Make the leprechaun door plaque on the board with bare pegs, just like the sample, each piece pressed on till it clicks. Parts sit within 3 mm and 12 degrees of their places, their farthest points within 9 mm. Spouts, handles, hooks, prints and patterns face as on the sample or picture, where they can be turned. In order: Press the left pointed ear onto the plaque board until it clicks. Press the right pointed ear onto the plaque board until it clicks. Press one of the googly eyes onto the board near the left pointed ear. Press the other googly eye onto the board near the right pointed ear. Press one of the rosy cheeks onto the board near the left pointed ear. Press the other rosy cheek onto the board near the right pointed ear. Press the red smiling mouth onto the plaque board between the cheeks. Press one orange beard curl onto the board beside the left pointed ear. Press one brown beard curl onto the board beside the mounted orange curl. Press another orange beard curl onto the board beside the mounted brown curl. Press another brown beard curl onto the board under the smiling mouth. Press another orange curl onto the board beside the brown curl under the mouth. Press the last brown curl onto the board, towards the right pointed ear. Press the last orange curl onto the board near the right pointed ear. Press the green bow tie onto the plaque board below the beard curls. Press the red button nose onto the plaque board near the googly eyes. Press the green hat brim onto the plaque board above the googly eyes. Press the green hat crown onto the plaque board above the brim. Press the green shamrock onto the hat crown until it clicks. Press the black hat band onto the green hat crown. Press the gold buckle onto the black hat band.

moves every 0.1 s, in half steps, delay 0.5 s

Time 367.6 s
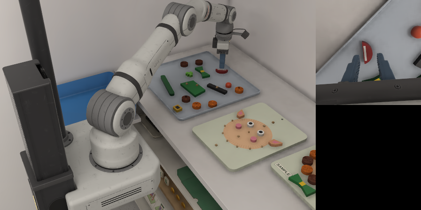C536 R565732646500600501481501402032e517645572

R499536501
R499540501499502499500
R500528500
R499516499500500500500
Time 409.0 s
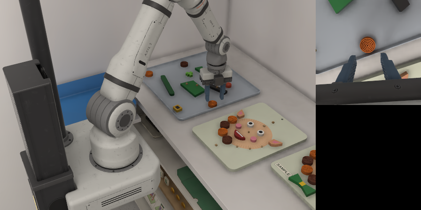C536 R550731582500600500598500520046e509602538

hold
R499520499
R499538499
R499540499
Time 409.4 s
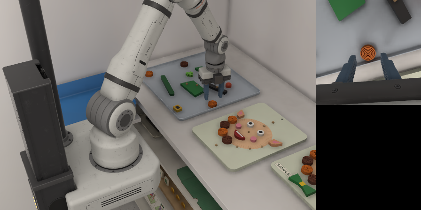C536 R550732585500600501597500525046e509603541

R500528500
R499516499
R500510500
hold
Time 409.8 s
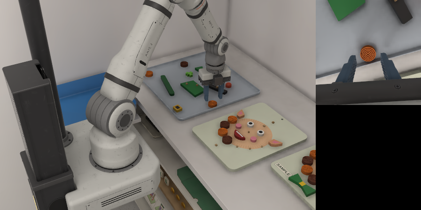C536 R550736585500600501597500525046e511605542

hold
R500498500500500500460
R500500500500500500460
R500500500500500500460
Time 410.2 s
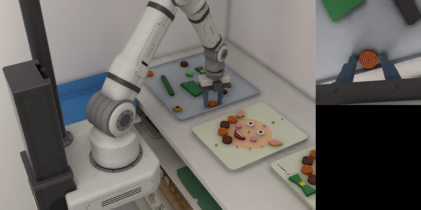C536 R550740585500600501597500525046e512608544

R500500500500500500460
hold
hold
R499496499
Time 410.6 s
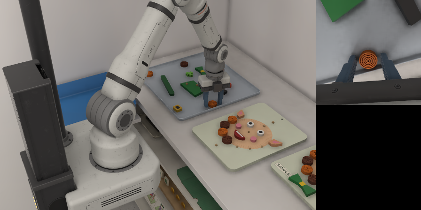C536 R550741585500600501597500525044e512608544

R499482499
R502466496
R507456475
R511456447500502500500
R516466420
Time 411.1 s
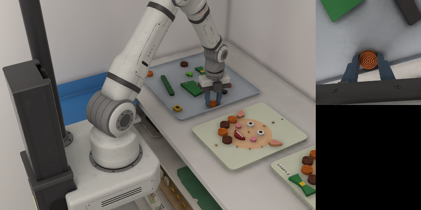C536 R550740585500600501597500525033e512608544

R520480400
R525492391
R525496388
R523500389
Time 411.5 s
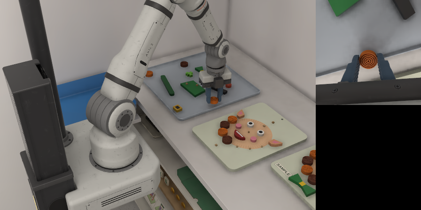C536 R551733580500600501597500524033e510602538

R523500389
R523500389
R523500392
R520506400
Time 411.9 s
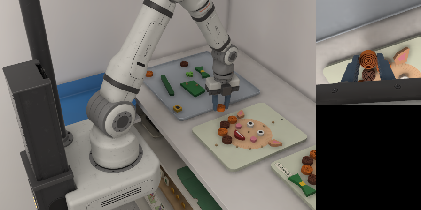C536 R556730558500600501597500524033e511597526

R519510412497502500500
R514514436
R509514459499500499500
R505510482
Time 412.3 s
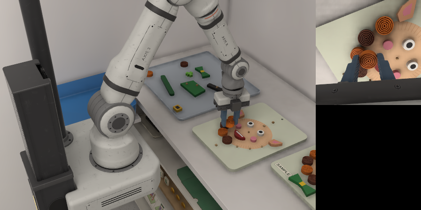C536 R561730535500600501597500524033e513595514

hold
hold
hold
R499506501
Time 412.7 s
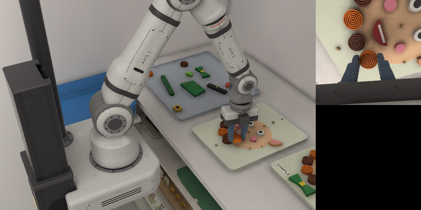C536 R564733521500600500597500523033e517595508

R499514499
R499518499
R500514500
R500510500
R500510500
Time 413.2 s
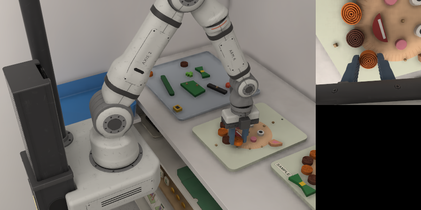C536 R564733520501600500597499523033e517596507

R500514500
R500518500
R500518500
R500522500
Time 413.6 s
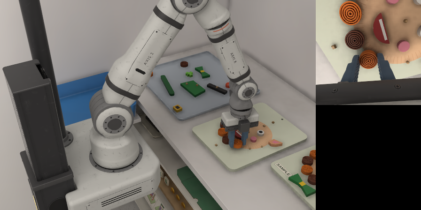C536 R564736520501600500597499523033e519597508

R500524500
R500522500
R500512500
R500500500
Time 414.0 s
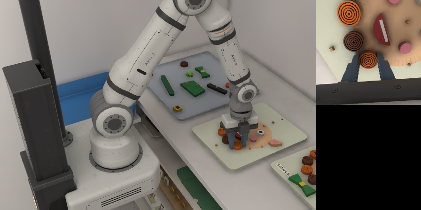C536 R564738520501600500597499523033e521599508

R500498500
hold
hold
R500498500500500500510
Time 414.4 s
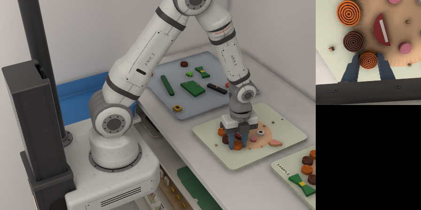C536 R564739520501600500597499523033e522599509

R500498500500500500506
hold
hold
R500490500
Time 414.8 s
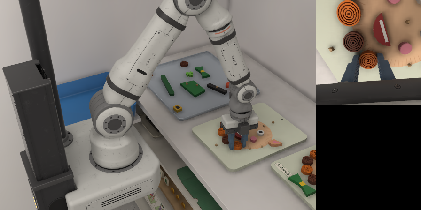C536 R564739520501600500597499523033e521599508

R500474500
R495462515500502500500
R487464542500504500500
R480476573500508500507
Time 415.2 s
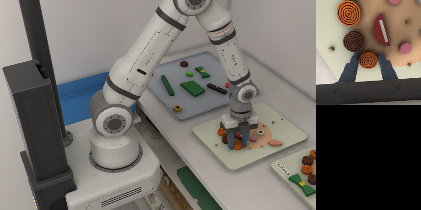C536 R564738520501600500597499523039e521598508

R476486595500512500500
R473494604501512501500
R471498608501512501500
R471500608500512500500
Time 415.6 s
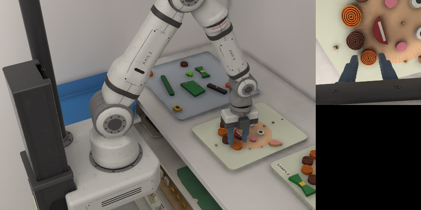C536 R563732524501600500598499522039e516595509

R473500609500514500500
R471500608501514501500
R471500608501512501500
R471500608501512501500
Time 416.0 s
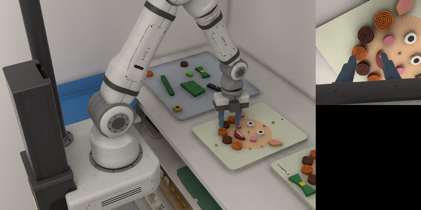C536 R557730545501600500599499514046e512595519

R473500609501512499500
R473500606501514499500
R473500606501514501500
R471500608501512501500
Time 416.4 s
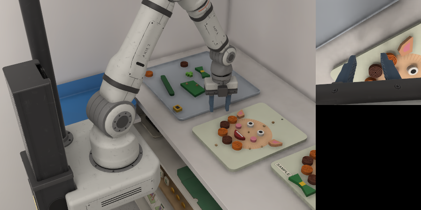C536 R551730567500600500600500504046e509598531

R471500608500512500500
R471500608500512500500
R473500606503514500500
R473500606503514500500
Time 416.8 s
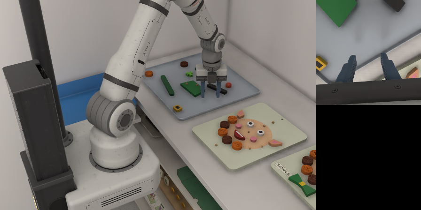C536 R545730590500600500600500494046e506603542

R471498608501512501500
R471500608500512500500
R471500608501512499500
R471500608501514499500
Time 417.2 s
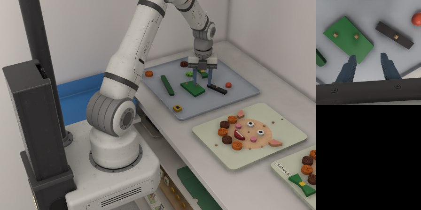C536 R539730612500600500599500485046e503610554

R471500608501514501500
R474502602501512501500
R476506592501512499500
R481508574501512499500
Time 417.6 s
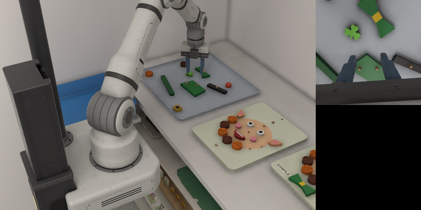C536 R533730635500600500597500476046e500620565

R486510553
R494508529501504501500
R497504511
hold
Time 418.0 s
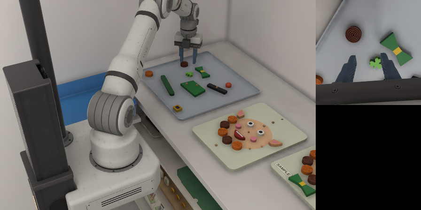C536 R528730654500600500595500468046e498631574

hold
hold
R500518500
R499536499
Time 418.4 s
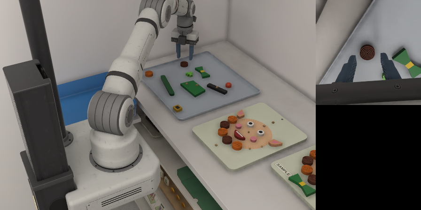C536 R526732663500600500593500463046e496642581

R499540499
R499528499
R499518499
R500510500
hold
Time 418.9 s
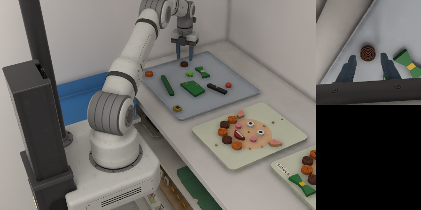C536 R526735663500600500593500463046e497644581

R500500500
R500500500500500500460
R500500500500500500460
R500498500500500500460
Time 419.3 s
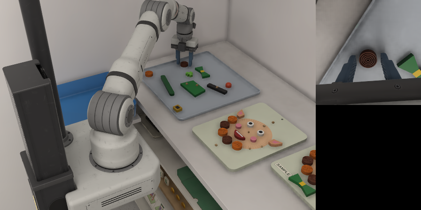C536 R526740663500600500593500463046e497646582

R500498500500500500461
hold
hold
R500496500
R500482500
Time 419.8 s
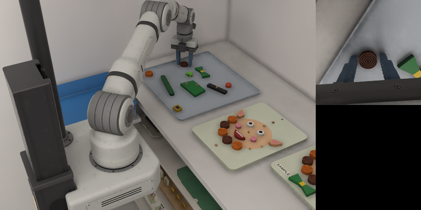C536 R526740663500600500593500463034e497646582

R502466496500502500500
R508454473500506500500
R516456447500508500500
R526466419500512500500
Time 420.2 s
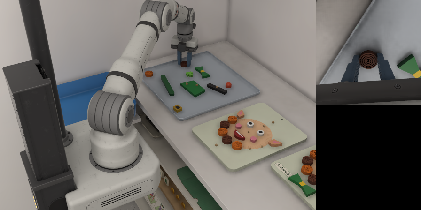C536 R526740663500600500593500463032e497647582

R531480398500514500500
R536490388500516500500
R537496387499518499500
R536500388497518500500
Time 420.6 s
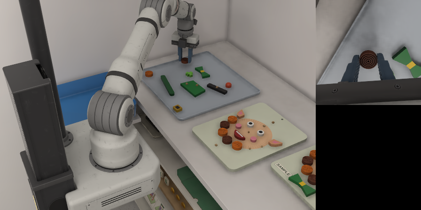C536 R527732658500600501592500460032e497637578

R535500390499516501500
R536498388499516501500
R536498388500516500500
R536500388499516499500
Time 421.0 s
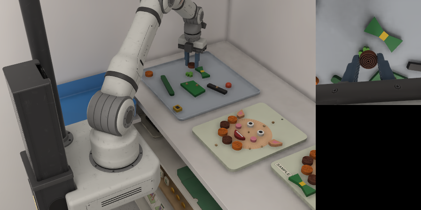C536 R534729639500600502587501451032e500624569

R536500388499516499500
R536500388497516500500
R536498388499516501500
R536500388500518500500
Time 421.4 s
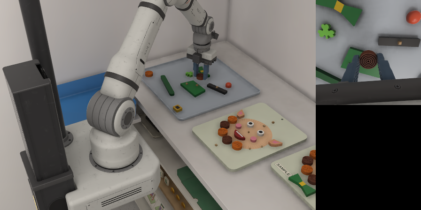C536 R542730613500600501580501440032e504611554

R536500388500518500500
R535500390499516499500
R536498391497516500500
R537498390497516500500
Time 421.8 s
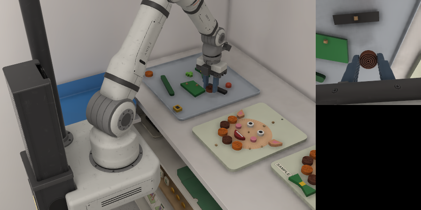C536 R550730590500600501572500431032e508604542

R536500388500516500500
R536500388500516500500
R536500388499516499500
R537500390499516499500
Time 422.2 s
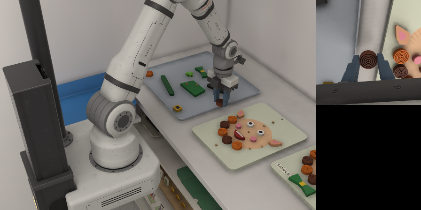C536 R557730570500600501565500424032e511600533

R536500391497518500500
R533504400499518501500
R528508412500516500500
R521514437499512499500
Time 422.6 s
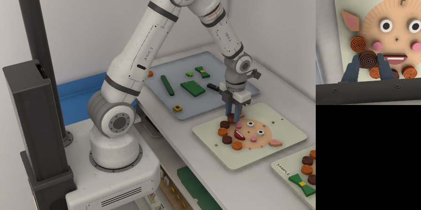C536 R565730543500600501554501416032e516597518

R513514458499508499500
R507510480
hold
hold
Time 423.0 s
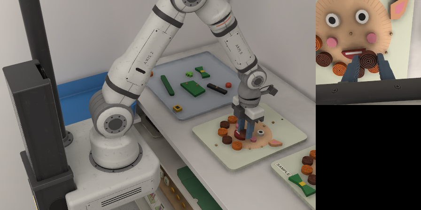C536 R572731522500600501543501410032e520597508

hold
hold
R501508501
R503516503
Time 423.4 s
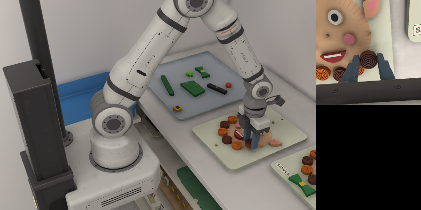C536 R574733517501600500540500408032e522598505

R503516503
R501512501
R499510501
R499510499
R500514500
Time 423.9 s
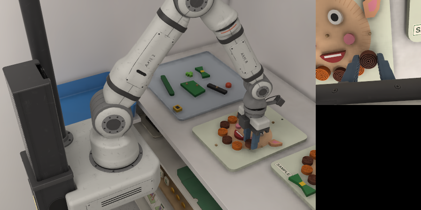C536 R574734517501600500540500408032e523599506

R500518500
R500520500
R500524500
R500526500
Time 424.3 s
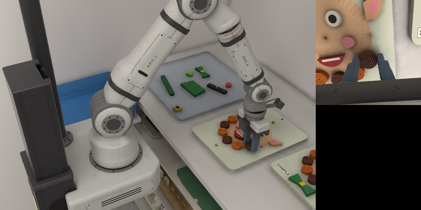C536 R574737517501600500540500408032e525601506

R500524500
R500512500
R500502500
R500500500
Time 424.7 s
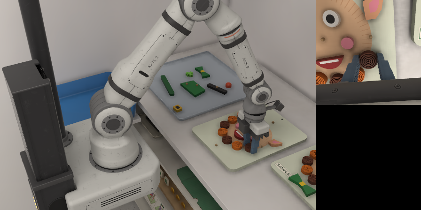C536 R574738517501600500540500408032e526602506

hold
hold
R500498500499500501510
R500498500499500501507
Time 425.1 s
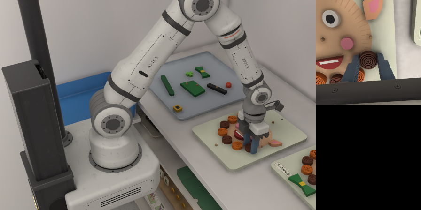C536 R574738517501600500540500408032e526602506

hold
hold
hold
hold
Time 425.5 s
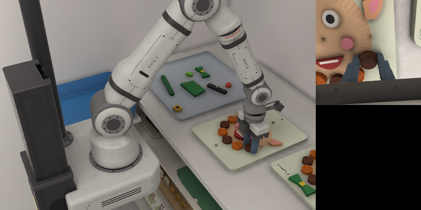C536 R574738517501600501540500408032e526602506

R499492499
R499474499
R489462515
R473464538
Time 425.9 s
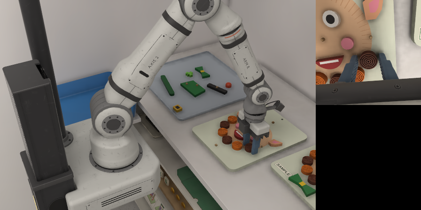C536 R575738517500600500540500408039e526602506

R456476565500500500506
R444486584
R436492593
R434498596
